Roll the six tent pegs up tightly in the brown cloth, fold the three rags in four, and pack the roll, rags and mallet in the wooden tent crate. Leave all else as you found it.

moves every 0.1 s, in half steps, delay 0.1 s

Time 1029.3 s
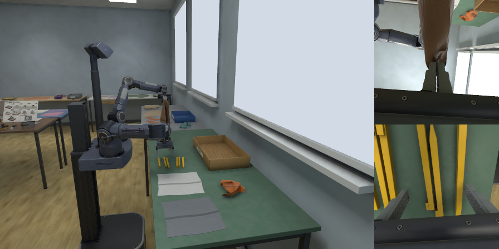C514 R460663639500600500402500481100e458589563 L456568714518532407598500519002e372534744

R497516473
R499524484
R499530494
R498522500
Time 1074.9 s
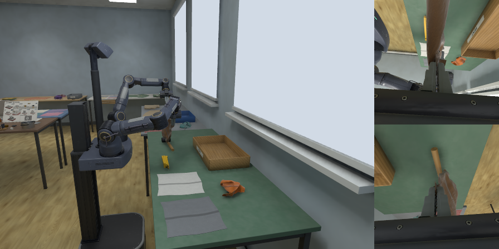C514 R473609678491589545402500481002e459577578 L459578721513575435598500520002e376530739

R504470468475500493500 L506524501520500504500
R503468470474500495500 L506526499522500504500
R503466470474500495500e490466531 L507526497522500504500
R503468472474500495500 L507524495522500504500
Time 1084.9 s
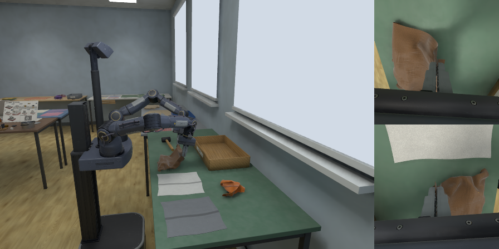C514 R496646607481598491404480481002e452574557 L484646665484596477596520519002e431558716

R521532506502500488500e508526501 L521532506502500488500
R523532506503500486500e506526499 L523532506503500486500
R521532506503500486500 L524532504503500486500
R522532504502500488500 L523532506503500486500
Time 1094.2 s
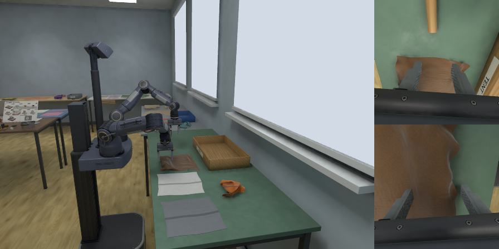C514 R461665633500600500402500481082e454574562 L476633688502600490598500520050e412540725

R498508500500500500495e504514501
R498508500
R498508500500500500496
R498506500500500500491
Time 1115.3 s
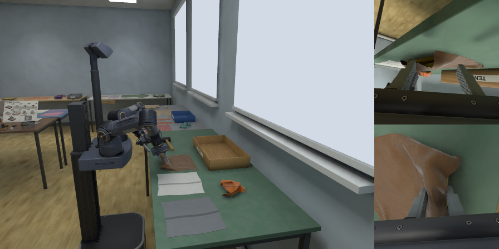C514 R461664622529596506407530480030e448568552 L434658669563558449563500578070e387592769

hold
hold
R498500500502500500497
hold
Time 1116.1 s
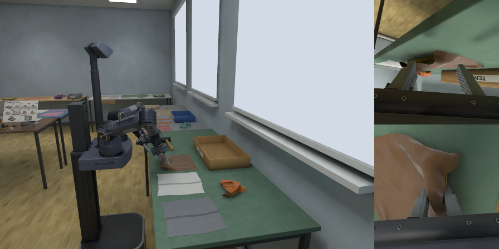C514 R461664622529596506406529481025e447568551 L434658669563558449563500578070e387592769

hold
R496498499
R496498499500500500497
R496498499500500500509
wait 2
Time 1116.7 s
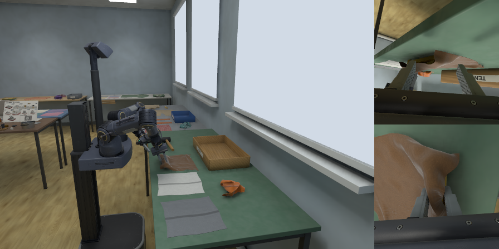C514 R461664622529596506406529481024e447568551 L434658669563558449563500578070e387592769

R498500500500500500497
R496500499500500500496
R496500499500500500508
hold
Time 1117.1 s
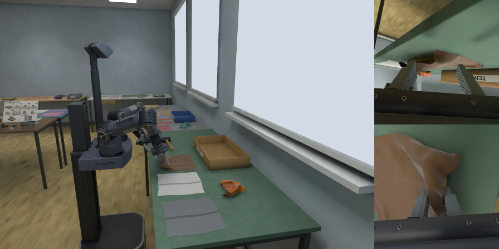C514 R460664622529596506406529481024e447568551 L434658669563558449563500578070e387592769

hold
hold
hold
hold
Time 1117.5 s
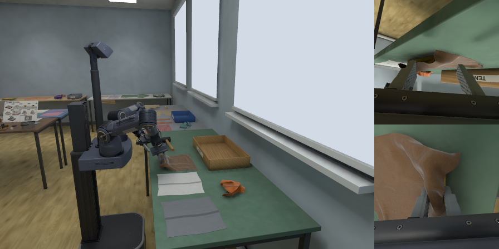C514 R460664622529596506406529481024e447568551 L434658669563558449563500578070e387592769

R496498497
hold
hold
hold
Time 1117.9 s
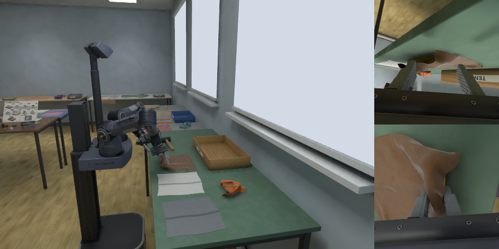C514 R460664622529596506406529481024e447567551 L434658669563558449563500578070e387592769

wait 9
R500500500500500498510
R502500500500502498503
R502500500
R504500501500502500506
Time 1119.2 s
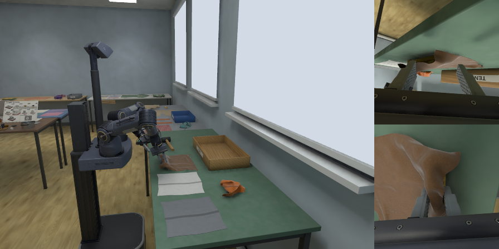C514 R460664622529595506406530481024e447568551 L434658669563558449563500578070e387592769

hold
R502498500
R502498500500500500503
R502498500500500500505
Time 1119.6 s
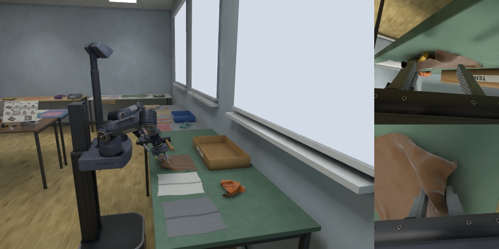C514 R461664622529595506406530482030e448568552 L434658669563558449563500578070e387592769

R500498500
R500498500500500500503
R502498500
hold
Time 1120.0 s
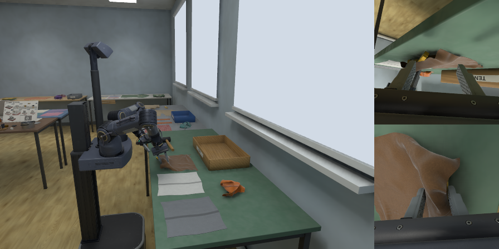C514 R462664622529596505406530482038e448568552 L434658669563558449563500578070e387592769

R500498500
hold
hold
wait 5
R492486499500500500507 L501494492507506507490
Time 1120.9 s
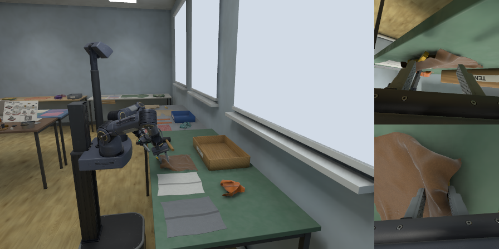C514 R462664622529596505406530482038e448568552 L434658669563558449563500578070e387592769

R489472496500500500511 L503488486516514515480
R493466495 L505484485519518518500e568372441
R495468495500500500507 L505484485519516518471e553374432
R497466495 L504484487519516518500
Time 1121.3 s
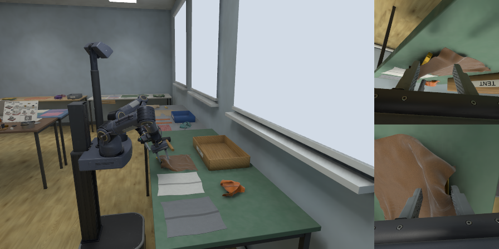C514 R461659622529596505406530482053e445563551 L435656666552570450570499571049e398575762

R499466494500500500504e482480487 L504484487519516518495
R499468492502500502500 L507490483519516518500
R500470490499500506503 L512494480521516518496
R500474490498500510500 L511498482520514514500
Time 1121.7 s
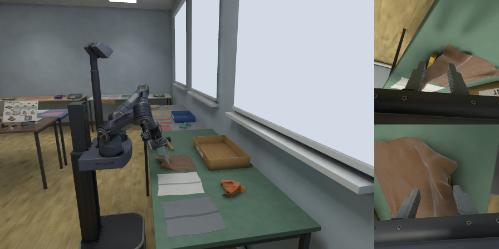C514 R461652620528596506406528482060e441558549 L437654663536582456578499562033e406550743

R500476488498498512500 L509498483518512511500
R500478488498500512503 L505500485516512511497
R498480489498500512500 L507498483514510511500
R499482492498500512500 L507498485513508508500
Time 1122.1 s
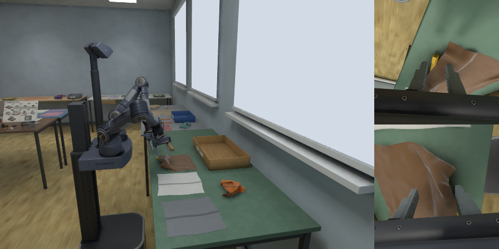C514 R461647618520598504404520481063e437555547 L439654659525590464583499555030e409533716

R500482490498500512504 L508498487515510509500
R498478487498500512500 L509504485517512509500
R499474486497500516503 L514510478520512512497
R499472486497498518500 L515524476521510510500
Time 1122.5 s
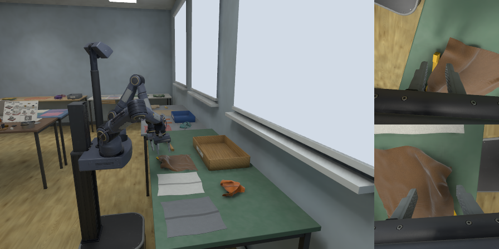C514 R461643615511599502402511481070e435554545 L442654656516595472587500549027e406526687

R499472486497498518500 L513532474519510508500
R499480492498500512500 L507524483511506506500
L501508494506504503500e498512465
Le498502489
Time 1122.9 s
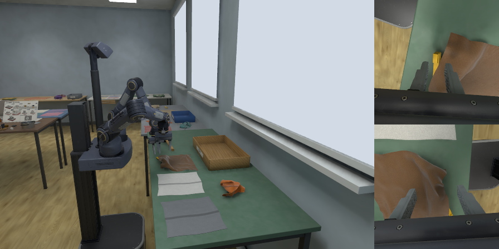C514 R462638613500600501402500480070e434553544 L444659651509598482590500544027e406530664

L496500501500500498500
L498500502
hold
hold
hold
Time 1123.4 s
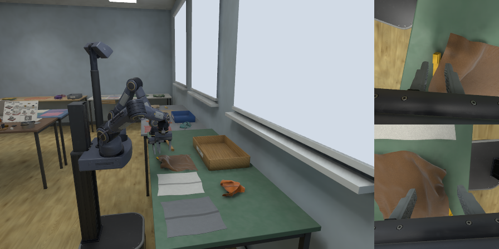C514 R462638613500600501402500480070e434553544 L444659651509598483590499543027e406531663

R498498502
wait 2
L497502504
L497506506
L497508506498500502500
L497510506498500502497
L497510506
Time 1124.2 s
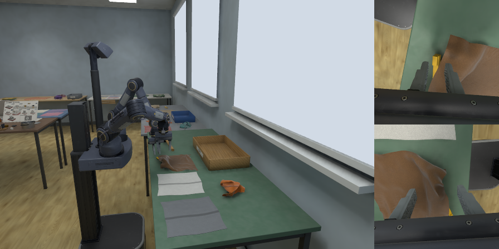C514 R462638613500600501402500480070e434553544 L444660652509598482590500543027e407531664

L495510505
L495510503
L497510504
L497510504
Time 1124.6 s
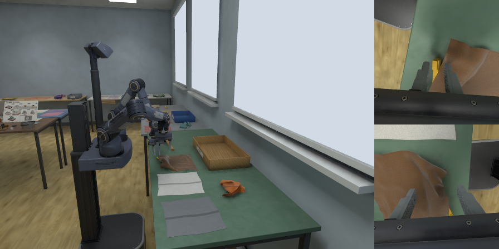C514 R462638613500600501402500480070e434553544 L444663653508598482590501543024e410532666

L497510504
L498510502
L500510500
L498510500
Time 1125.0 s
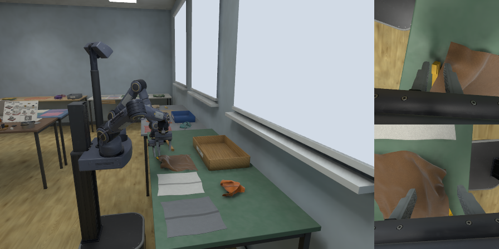C514 R462638613500600501402500480070e434553544 L444665653508598482590500543024e413534667

L498510500
L498510500
L500510500
L498510498
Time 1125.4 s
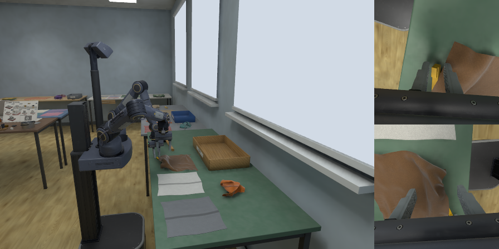C514 R462638613500600501402500480070e434553544 L444668653508598482590500543024e415536668

hold
hold
hold
L500498502500500500495
hold
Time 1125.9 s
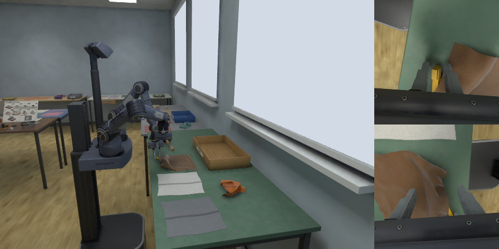C514 R462638613500600501402500480070e434553544 L444669652508598482590501543024e416537668

L498500502
L498500502500500500495
hold
L498498502500500500495
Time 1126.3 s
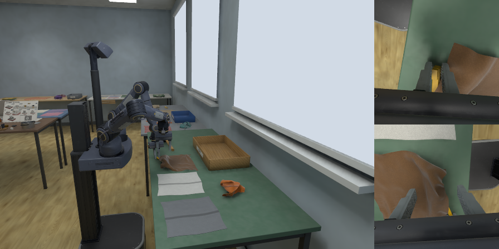C514 R462638613500600501402500480070e434553544 L444669652508598482590501543016e416537668

hold
L498498502500500500497
hold
L498500500498500498497
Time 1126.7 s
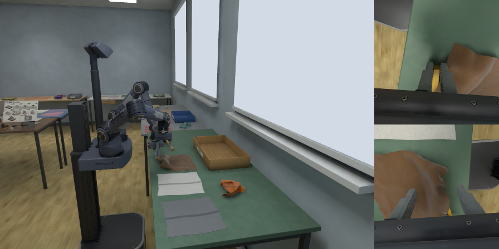C514 R462638613500600501402500480070e434553544 L444669652508598482590501543012e416537668

L498500500498500498497
L498498502500500500497
L498498502500500500497
R498498502 L498498502500500500497
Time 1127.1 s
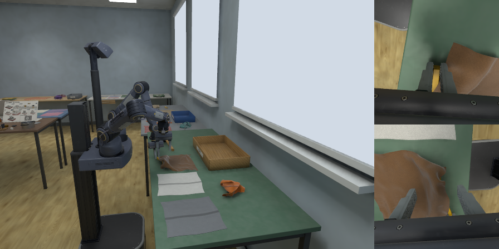C514 R462638613500600501402500480070e434553544 L444669652508598482590500543011e416537668

L500498502500500500497
L500498500500500500497
L498500502500500500497
L498500502500500500497
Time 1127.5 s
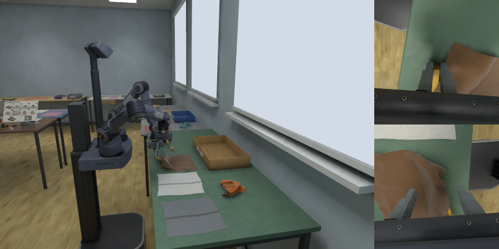C514 R462638613500600501402500480070e434553544 L444669652508598482590501543011e416537668

L498496502500500500497
L498492500502500500497
L498488500506502501497e479496462
L498488500506502501497e476498455
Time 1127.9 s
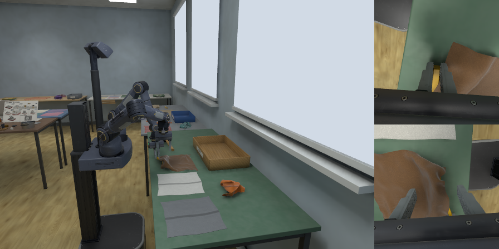C514 R462638613500600501402500480070e434553544 L444669652508598482590501544011e415536666

L498486500506500503497e477498461
L498486502506500503497e479498468
L500488502506502501497e481500472
L500490502506504501497
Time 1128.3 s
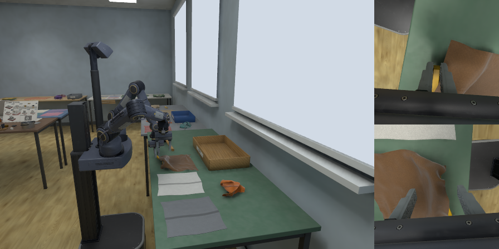C514 R462638613500600501402500480070e434553544 L444666652506599487590500543011e410536658

L500492502504506503497
L500492502504508503497
L500494502504508501497
L500492502506508501497
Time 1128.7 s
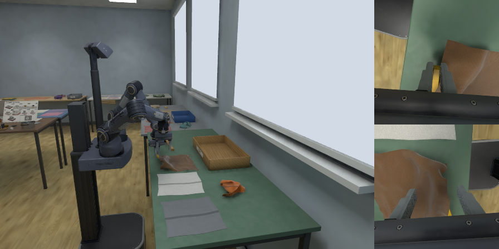C514 R462638613500600501402500480070e434553544 L444664652504599490592500539011e407536654

L502492502506508501497
L502496502504510501497
L504500503502512500497
L504500503502514500497
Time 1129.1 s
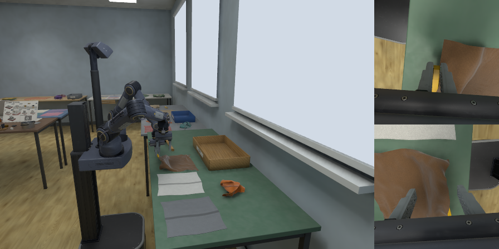C514 R462638613500600501402500480070e434553544 L445663652503600494594500533011e405536651

L504498503504514501497
L504498503504514501497
L504498503502512500497
L501500504502508500497
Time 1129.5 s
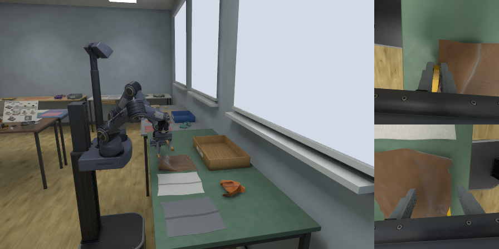C514 R462638613500600501402500480070e434553544 L446663653501600496597500523011e406537650

L500498502500502500497
L498498500500500500504
hold
hold
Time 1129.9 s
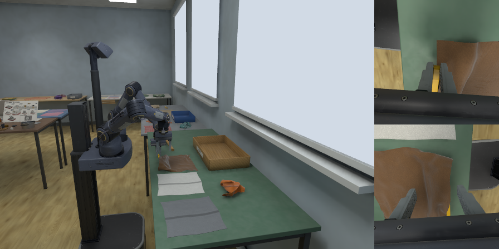C514 R462638613500600501402500480070e434553544 L447663653501600497598500520011e406537650

hold
L498500502
L495502503
L495504503500498500500
L495504503502498500500
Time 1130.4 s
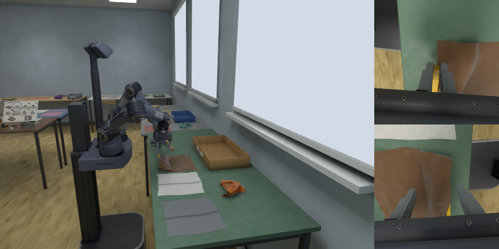C514 R462638613500600501402500480070e434553544 L446664653501600497598500520011e406538650

L496504501502498500500
L494504501502498500500
L494506501502498500500
L495506503502498500500
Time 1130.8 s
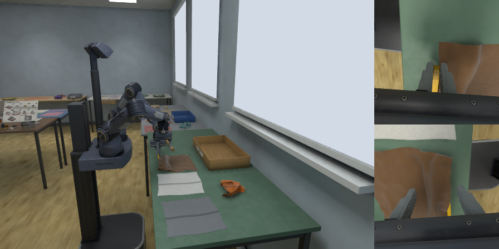C514 R462638613500600501402500480070e434553544 L446665653500600499598500521011e406539649

L496504501
L496506501
L495508503502500500500
L497508504
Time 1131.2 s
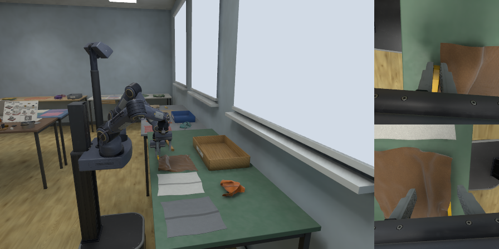C514 R462638613500600501402500480070e434553544 L445667653500600500598500522011e407540648

L500506502
L498506502
L497506504500500500500
L497508504502500500500
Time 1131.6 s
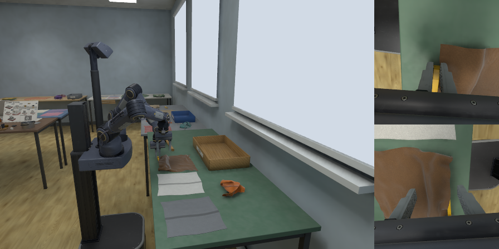C514 R462638613500600501402500480070e434553544 L445668654500600501598500522011e408541647

L498506502
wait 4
L498500502500500500510
hold
L498500502500500500508
